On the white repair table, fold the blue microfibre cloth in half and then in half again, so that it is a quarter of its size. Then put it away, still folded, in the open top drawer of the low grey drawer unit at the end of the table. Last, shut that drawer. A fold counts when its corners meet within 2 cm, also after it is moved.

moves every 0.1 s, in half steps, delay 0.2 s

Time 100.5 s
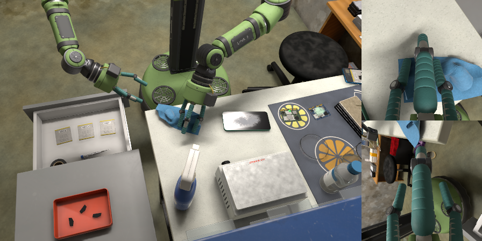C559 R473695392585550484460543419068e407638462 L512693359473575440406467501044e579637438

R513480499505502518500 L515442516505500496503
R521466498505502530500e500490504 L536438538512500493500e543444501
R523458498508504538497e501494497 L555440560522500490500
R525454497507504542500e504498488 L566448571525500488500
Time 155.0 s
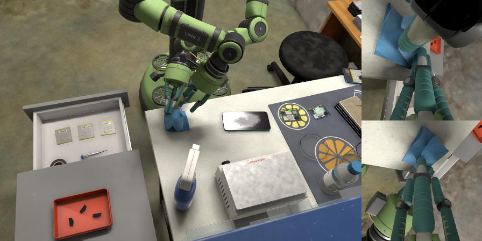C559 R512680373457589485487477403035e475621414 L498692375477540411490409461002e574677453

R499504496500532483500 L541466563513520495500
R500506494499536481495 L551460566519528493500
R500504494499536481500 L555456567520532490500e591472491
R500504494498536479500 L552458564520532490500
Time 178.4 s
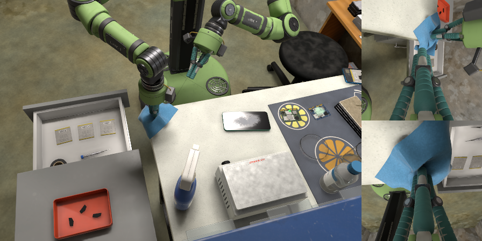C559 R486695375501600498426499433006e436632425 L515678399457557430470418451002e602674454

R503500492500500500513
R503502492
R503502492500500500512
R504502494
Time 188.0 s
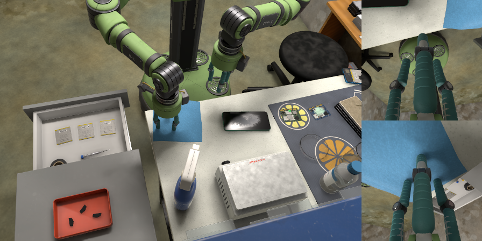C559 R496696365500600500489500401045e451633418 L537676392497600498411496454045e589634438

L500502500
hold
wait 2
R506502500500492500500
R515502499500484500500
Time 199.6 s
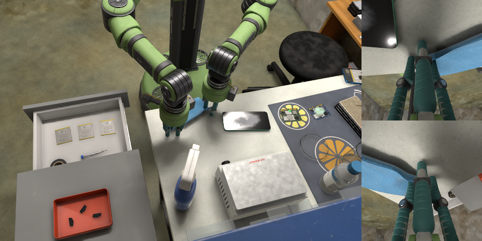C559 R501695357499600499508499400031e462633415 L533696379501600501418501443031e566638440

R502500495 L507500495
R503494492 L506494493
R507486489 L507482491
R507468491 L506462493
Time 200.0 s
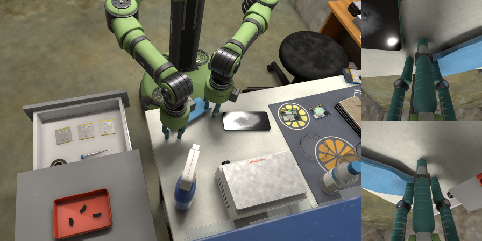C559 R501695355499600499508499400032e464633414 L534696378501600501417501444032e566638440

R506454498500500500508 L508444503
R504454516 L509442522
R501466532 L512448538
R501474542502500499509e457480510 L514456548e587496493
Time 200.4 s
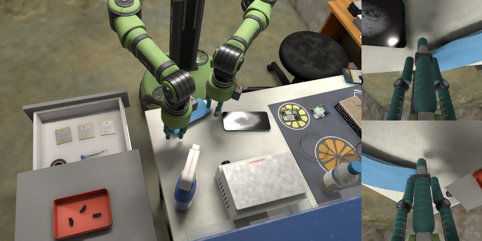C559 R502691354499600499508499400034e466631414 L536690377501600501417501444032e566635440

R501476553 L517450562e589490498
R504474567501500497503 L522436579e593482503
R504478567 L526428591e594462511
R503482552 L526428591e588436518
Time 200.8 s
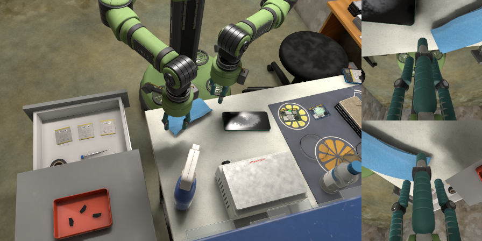C559 R502685361499600499508499400049e459628415 L538681385501600500418501443032e582633438

R501490530502500499500 L523442577e567438517
L514458554e542452514
R499500503 L508478531e523470510
hold
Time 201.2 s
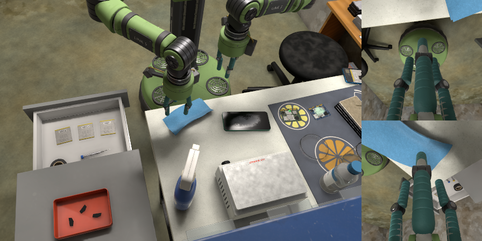C559 R503681370500600499508499400052e451626418 L542669399501600499417501444032e598624440

L501498504
hold
hold
R503508507500490500500
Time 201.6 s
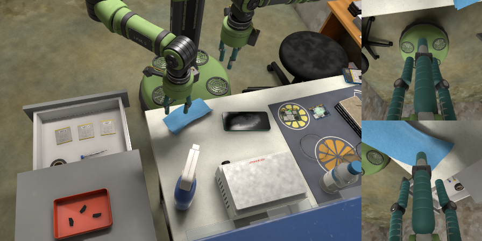C559 R503681371500600500508500400052e451626418 L544665405501600501418501443032e601621441

R506516517502478499497
R510524526502468499500
R511528530503462501496
R511530534501458502500
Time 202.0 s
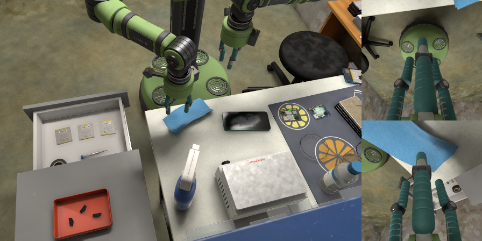C559 R504683373500600500516500401049e451626418 L544665405501600501418502443032e601621441

R511530534501456502500
R511530534502456499500
R510530531502460499500
R507530523502472499500
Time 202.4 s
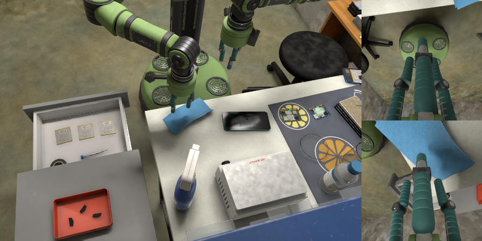C559 R506688379499600501542501409048e449629419 L544665405501600501418502443032e601621441

R506528515500484500497
R503526507
R501520502500498500500
R500514500
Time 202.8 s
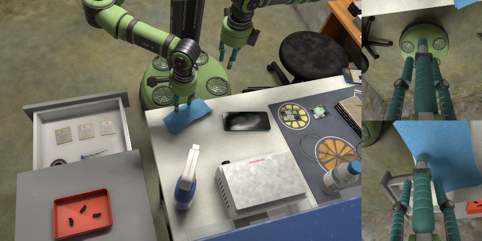C559 R507694383499600501556501417045e448632419 L544665405501600501418502443032e601621441

R500506500500500500495
R502502499
R501502497501500502493
hold
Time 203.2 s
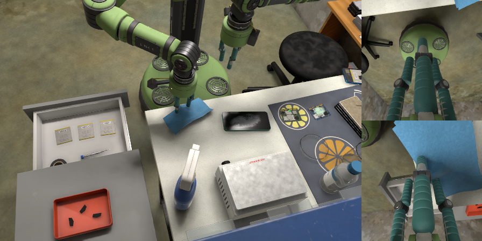C559 R507695383499600501557501418040e448633419 L544665405501600501418502443032e601621441

R501502497502500499493
R502502495
R502504495
hold
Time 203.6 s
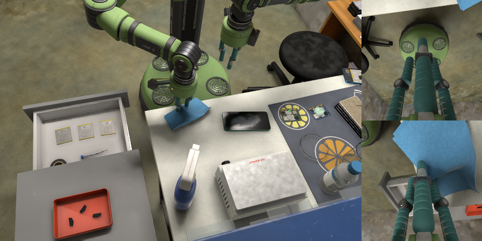C559 R508695382499600501557502418026e449633419 L544665405501600501418502443032e601621441

hold
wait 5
R501502497501500502493
R503502497501500502485
R504504494
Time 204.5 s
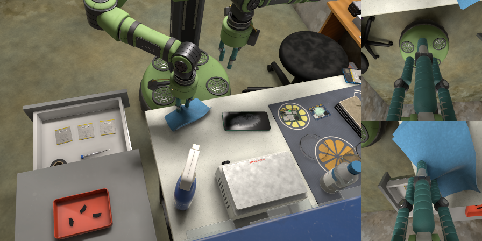C559 R508695382499600501557501418026e449633419 L544665405501600501418502443032e601621441

R502504495500500500495
R502504495500500500495
hold
hold
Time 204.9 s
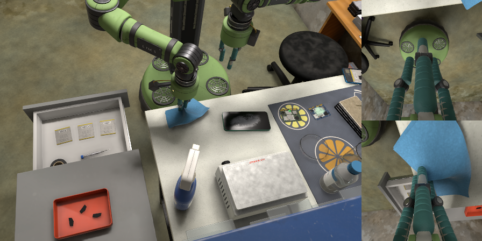C559 R508696381499600502557502418005e451633418 L544665405501600501418502443032e601621441

hold
R501504497500500500490
hold
hold
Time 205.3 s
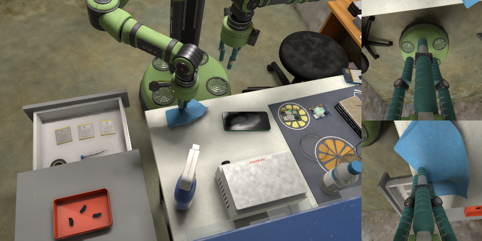C559 R509696381499600502557502418005e451633418 L544665405501600501418502443032e601621441

R502504499
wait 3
R500502500500500500510
R499502503500500500518e494492500
R498500505
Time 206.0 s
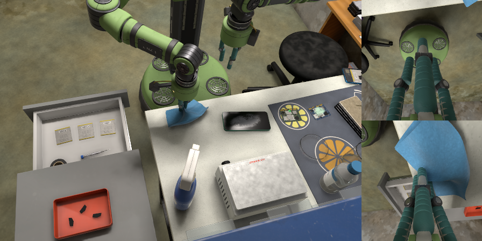C559 R509696381499600502557502418005e451633418 L544665405501600501418502443032e601621441

R496502506500500500511
R494502507
R494502507500500500512
R494502507
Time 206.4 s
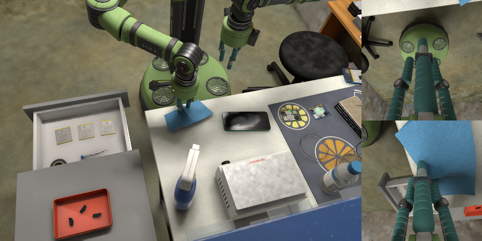C559 R509695381499600501557502418032e450632418 L544665405501600501418502443032e601621441

R494502507500500500503
R495502504
hold
R498496501
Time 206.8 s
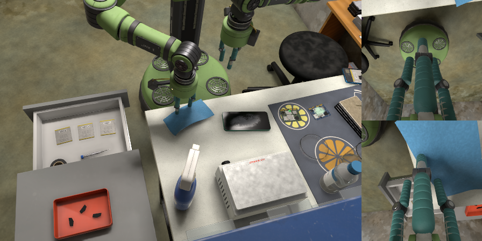C559 R508695383499600501557501418046e449632419 L544665405501600501418502443032e601621441

R500492500
R504492494
R508496488
R508502488
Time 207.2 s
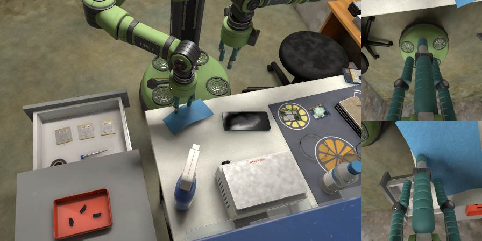C559 R507695383499600501557501418046e448632419 L544665405501600501418502443032e601621441

R504508494
R501508497
R500506500
hold
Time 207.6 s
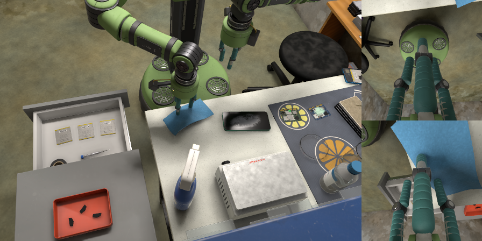C559 R509695381499600501557502418046e450632418 L544665405501600501418502443032e601621441

R500504500500500500492
hold
R501502497500500500484
R502502495
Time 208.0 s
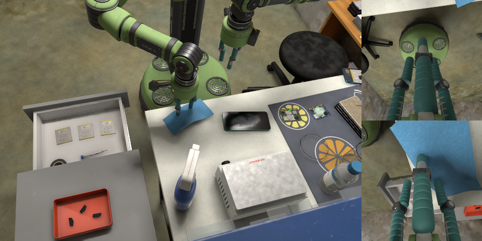C559 R509695381499600501557501418046e450632418 L544665405501600501418502443032e601621441

R502502495501500502491
R502504495
R503504497500500500492
R503504497
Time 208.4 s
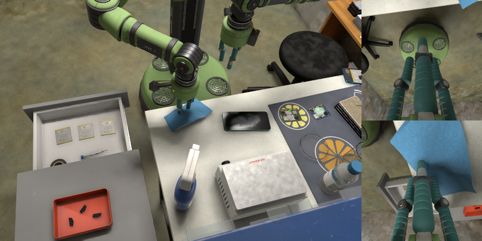C559 R509695381499600501557501418027e451632418 L544665405501600501418502443032e601621441

R504504494500500500495
hold
R504504494500500500495
hold
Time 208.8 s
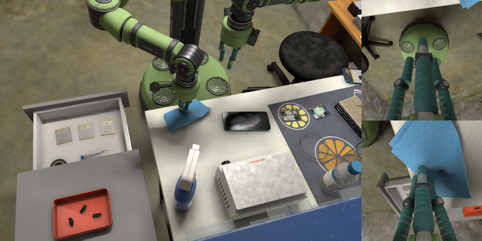C559 R509696380499600501557501418010e452632418 L544665405501600501418502443032e601621441

hold
R501504497
hold
hold
hold
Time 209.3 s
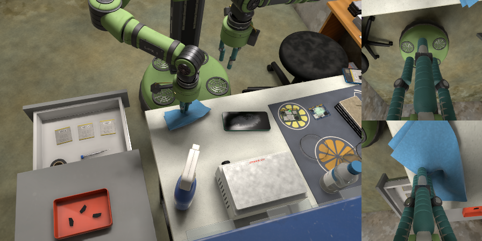C559 R510696379499600501557501418004e453633417 L544665405501600501418502443032e601621441

R498502501503500501510
R497502503503500501518
R496502506
R496504506500500500511
R494502507
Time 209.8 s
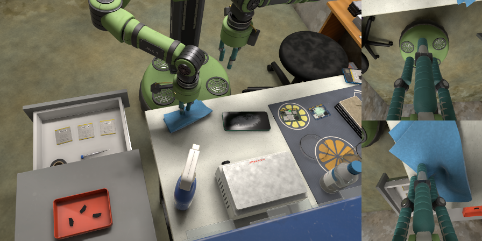C559 R510695379499600501557502418022e453632417 L544665405501600501418502443032e601621441

R494504507500500500513
R494504507
R496504506500500500503
R496504506
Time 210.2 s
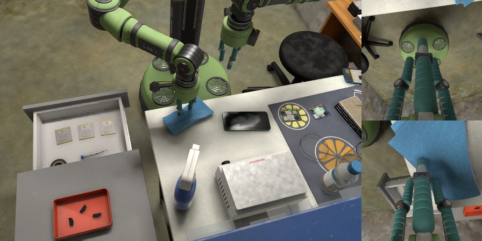C559 R509695380499600501557501418043e451632418 L544665405501600501418502443032e601621441

R498502505
R497492503
R498478501
R499464496500502500500
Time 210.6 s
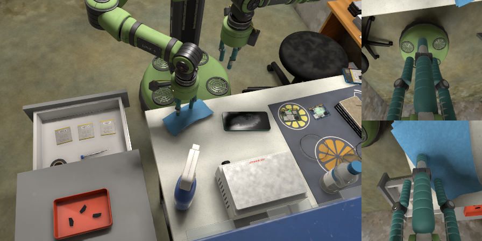C559 R509695381499600501557501418046e450632418 L544665405501600501418502443032e601621441

R499456492500506500500
R496460489500518500503
R494470485500532500500
R492476479500540500500
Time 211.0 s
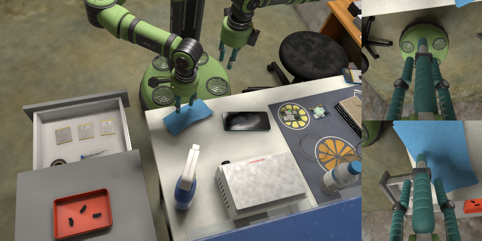C559 R508691381499600501556501417046e450630418 L544665405501600501418502443032e601621441

R493478477498542501500e504484500
R493480475497542499500e507484497
R493480477497542499500
R493482477499538498500
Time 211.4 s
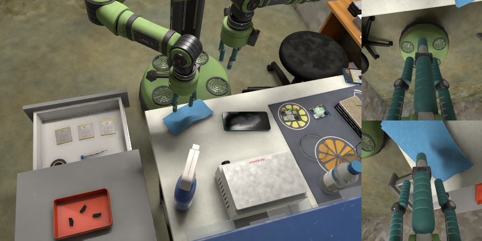C559 R507685377499600501536501407049e451628418 L544665405501600501418502443032e601621441

R493486481500532500503
R495492487500520500500
hold
hold
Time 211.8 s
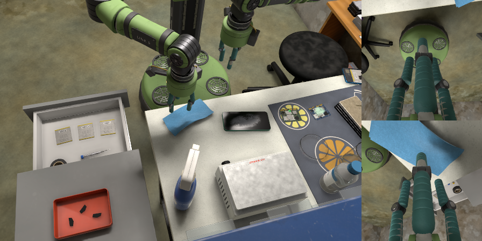C559 R506682374500600500515500401050e452626418 L544665405501600501417502444032e601621441

hold
R500500500
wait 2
R508506499500490500496
R516512498500478500491
R525520497500466500500
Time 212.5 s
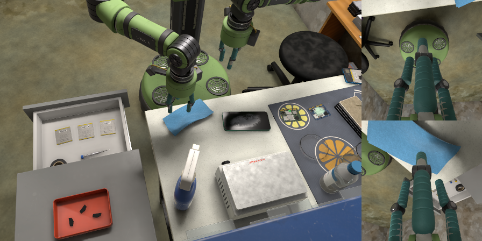C559 R505681372500600500509500400052e452626418 L544665405501600501418502443032e601621441

R528524496500460500495
R531526497500458500500
R531524497500456500496
R528526496500456500500
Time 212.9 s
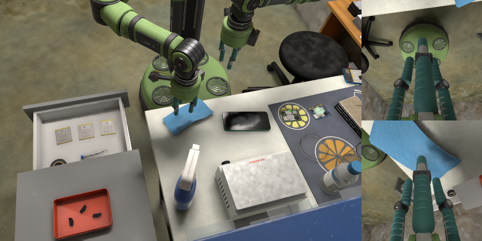C559 R509684372500600500526500404038e455628417 L544665405501600501418502443032e601621441

R526526496500458500500
R520530497500472500500e516508498
R513532499500486500500
R506532498
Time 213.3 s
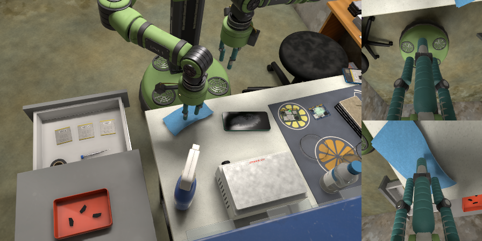C559 R514689371500600500552501414034e460630415 L544665405501600501418502443032e601621441

R500528500
R493518503497506499500
R484508508499514498500
R476502511500520500500
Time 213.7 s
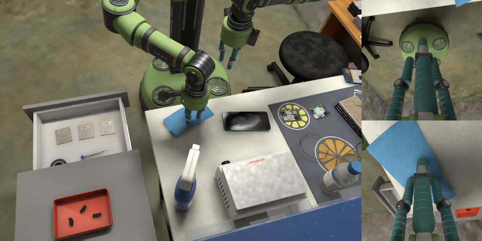C559 R516695371500600501557501418034e462632415 L544665405501600501418502443032e601621441

R473502514500524500500
R472502515500526500500
R470502516500526500500
R469502514500526500500
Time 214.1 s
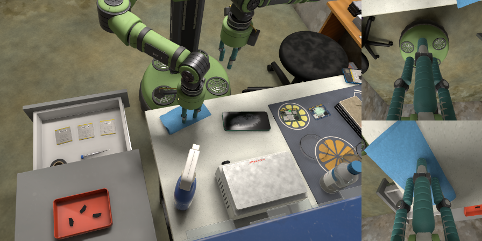C559 R513695372500600500550500413034e458633416 L544665405501600501418502443032e601621441

R469502514500526500500
R473502513500524500500
R476500511500520500500
R486492508501512502500
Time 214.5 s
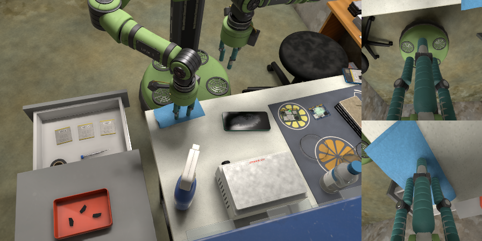C559 R507695376500600500533500406034e451633418 L544665405501600501418502443032e601621441

R493480505
R500468504497502499500
R498464507493500498505
R496472512483500496500e467482515
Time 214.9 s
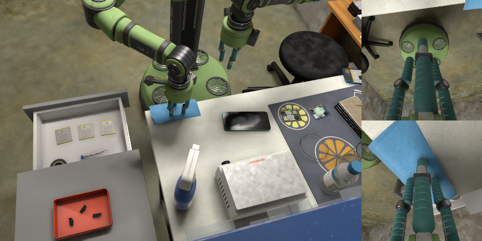C559 R504694377500600500524500403034e448632419 L544665405501600501418502443032e601621441

R496486517471500492509e450484526
R493496522464500490500e441496531
R493502526460500490504e439504536
R493500526460500490500
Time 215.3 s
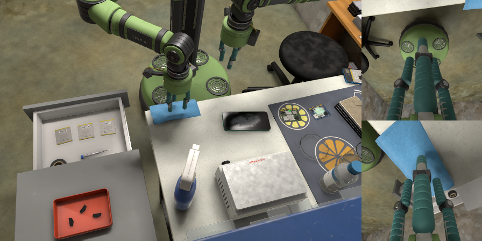C559 R504689379502599490523490403044e443629422 L544665405501600501418502443032e601620441

R494504528460500490504
R495502526462500489500 L500498500
R495504526462500489505
R494506524462500489500
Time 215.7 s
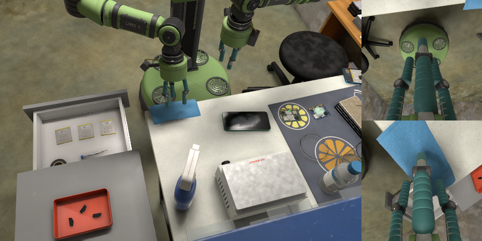C559 R502689384508593465522464409053e432630428 L544665405501600501418502444032e601621441

R493510522460500490504
R494514517460500492500
R497518514460500492504
R497524510460500490500
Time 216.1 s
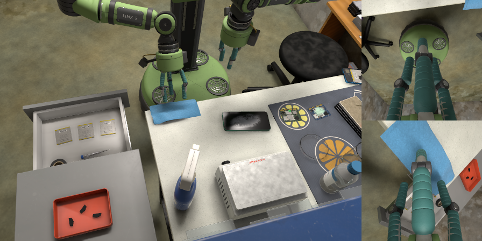C559 R501690388514581443519441421062e425634434 L544665405501600501417502444032e601621441

R498528507460498490504
R498530505460498490500
R499528503462500489500
R502524495467500491500
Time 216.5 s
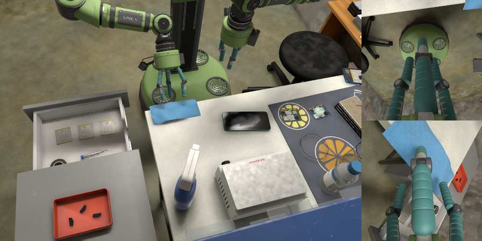C559 R501694391518563425515423439071e423642438 L544665405501600501418502443032e601621441

R507520485474500493500
R508512476
R507506474493500498503
R506500481
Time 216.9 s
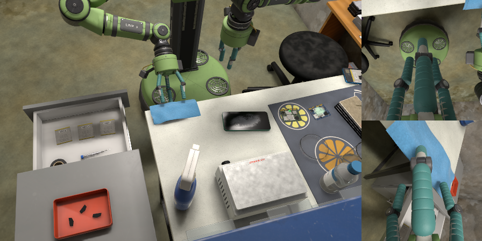C559 R501699390521545413510411456070e423650439 L544665405501600501418502443032e601621442

hold
hold
hold
hold
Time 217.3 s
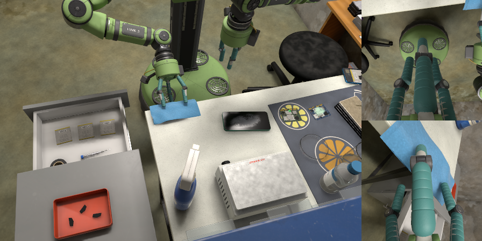C559 R502700387521542412510409459073e425651438 L544665405501600501418502443032e601621441

hold
R496496491
R495492481500500500495
R496486478
R500484483500500500485
R502482493
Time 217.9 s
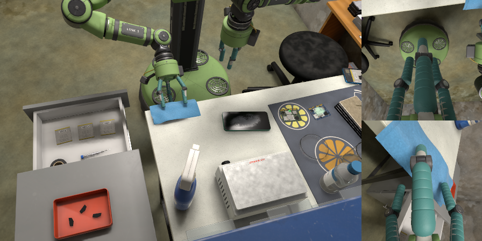C559 R501699385521542412510409459071e424650438 L544665405501600501418502443032e601621441

R500482500500500500485
R500478504
R499468503496500500484
R499460503
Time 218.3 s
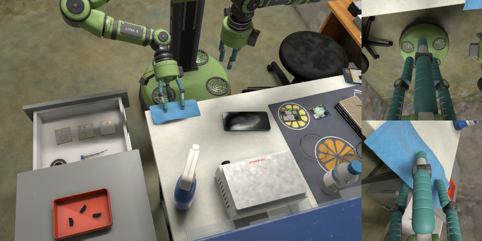C559 R501699384521544413510410457049e424649438 L544665405501600501418502443032e601621441

R500452504491500499484
R499448503
R500444500490500497480
R504466488
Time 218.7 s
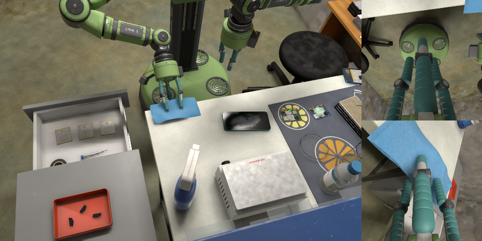C559 R501699384521546414511411455043e424649438 L544665404501600501418502443032e601621441

R505502485502500499488
R502512489502500499500
R499512498500500500487
R500512506
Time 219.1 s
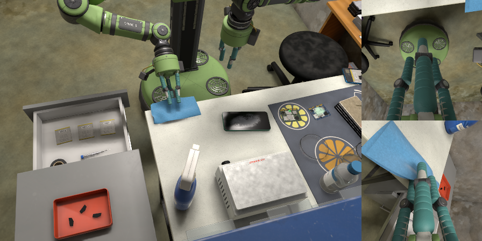C559 R502692383521542412510409459013e423647438 L544665405501600501418502443032e601621441

R500514504
hold
hold
hold
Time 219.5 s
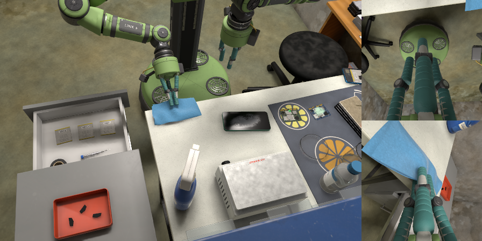C559 R502694383521542412510409459006e423648438 L544665405501600501418502443032e601621441

hold
hold
hold
hold
